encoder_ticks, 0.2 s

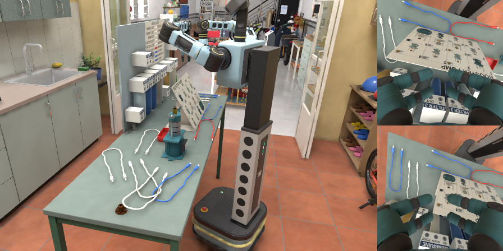R joints 127 53 -110 111 114 -95 -76, 417 -216 368, -4 -3 -100, -65 76 0, 22, tips 19 -19 109, 19 19 109, -19 19 109, -19 -19 109. L joints 115 15 -96 90 117 -90 21, 419 -16 368, -4 -3 -100, -60 80 0, 22, tips 19 20 109, 19 -19 109, -19 -19 109, -19 19 109. Torso joints 793. Base. Camera -642 1472 722, 52 -76 -40, -82 -58 3
3491,2653,801,3308,3349,963,1180,22,19,-19,109,19,19,109,-19,19,109,-19,-19,109,3358,2214,958,3073,3376,1028,2289,22,19,20,109,19,-19,109,-19,-19,109,-19,19,109,793,0,0,2048

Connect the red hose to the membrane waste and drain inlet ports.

3491,2653,802,3309,3350,963,1182,22,19,-19,109,19,19,109,-19,20,109,-19,-19,109,3358,2215,958,3076,3376,1028,2290,22,19,19,109,19,-20,109,-19,-19,109,-19,19,109,793,-1,0,2051
